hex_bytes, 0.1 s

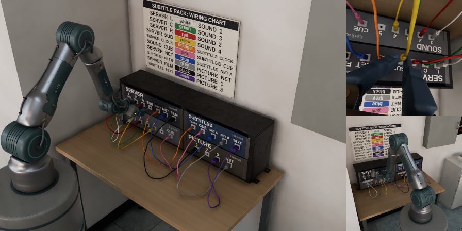R -167 992 1682, 45 54 71, -77 -16 61, 13. Base. Camera 1170, 0 52 85, 100 1 0

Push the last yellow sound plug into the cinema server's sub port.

7F07F5814800800800E87800800800
